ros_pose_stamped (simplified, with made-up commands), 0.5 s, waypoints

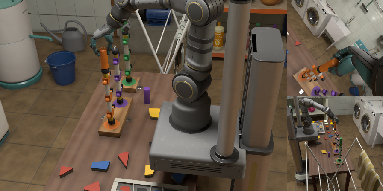R 390 -126 368, -1 0 -100, 98 18 -1, 21, tips 12 23 104, 21 57 105, 4 57 105. Base. Camera -20 1079 1069, 18 -79 -58, -98 -19 -4
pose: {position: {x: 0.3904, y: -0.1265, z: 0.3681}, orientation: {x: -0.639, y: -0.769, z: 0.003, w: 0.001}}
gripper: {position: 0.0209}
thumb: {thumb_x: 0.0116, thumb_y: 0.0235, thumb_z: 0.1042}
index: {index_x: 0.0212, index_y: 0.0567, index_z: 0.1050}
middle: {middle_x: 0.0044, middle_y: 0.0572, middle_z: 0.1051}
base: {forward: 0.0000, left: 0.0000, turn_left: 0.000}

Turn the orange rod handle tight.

pose: {position: {x: 0.3916, y: -0.1267, z: 0.3687}, orientation: {x: -0.951, y: -0.309, z: 0.000, w: -0.001}}
gripper: {position: 0.0063}
thumb: {thumb_x: 0.0178, thumb_y: 0.0573, thumb_z: 0.0883}
index: {index_x: 0.0179, index_y: 0.0394, index_z: 0.0991}
middle: {middle_x: 0.0040, middle_y: 0.0398, middle_z: 0.0972}
base: {forward: 0.0000, left: -0.0002, turn_left: 0.000}
